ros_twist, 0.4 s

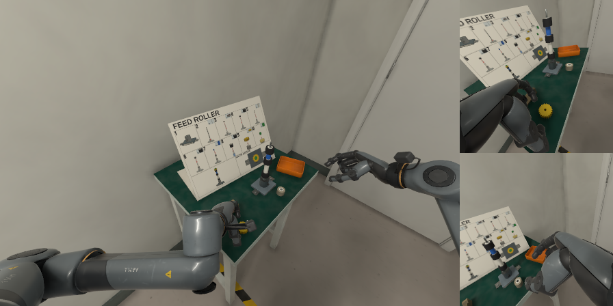R 564 -248 183, 10 74 -66, 99 -14 0, 24, tips 17 18 123, 26 74 125, 6 44 74, -13 40 66. L 417 25 58, 4 -36 -93, -97 -23 5, 31, tips 17 -14 109, 27 -79 111, 6 -44 75, -13 -40 67. Base. Head 7 39. Camera 135 11 573, 77 10 -63, 13 -99 0

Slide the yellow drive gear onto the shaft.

right_twist: {linear: {x: 0.000, y: 0.000, z: 0.000}, angular: {x: 0.00, y: 0.00, z: 0.00}}
right_gripper: {position: 0.024}
right_thumb: {thumb_x: 0.000, thumb_y: 0.000, thumb_z: 0.000}
right_index: {index_x: 0.000, index_y: 0.000, index_z: 0.000}
right_middle: {middle_x: 0.000, middle_y: 0.000, middle_z: 0.000}
right_ring: {ring_x: 0.000, ring_y: 0.000, ring_z: 0.000}
left_twist: {linear: {x: 0.036, y: -0.010, z: -0.051}, angular: {x: 0.00, y: 0.00, z: 0.00}}
left_gripper: {position: 0.032}
left_thumb: {thumb_x: 0.000, thumb_y: 0.000, thumb_z: 0.000}
left_index: {index_x: 0.000, index_y: 0.000, index_z: 0.000}
left_middle: {middle_x: 0.000, middle_y: 0.000, middle_z: 0.000}
left_ring: {ring_x: 0.000, ring_y: 0.000, ring_z: 0.000}
cmd_vel: {linear: {x: 0.000, y: 0.000}, angular: {z: 0.000}}
head: {pan: 0.00, tilt: 0.00}
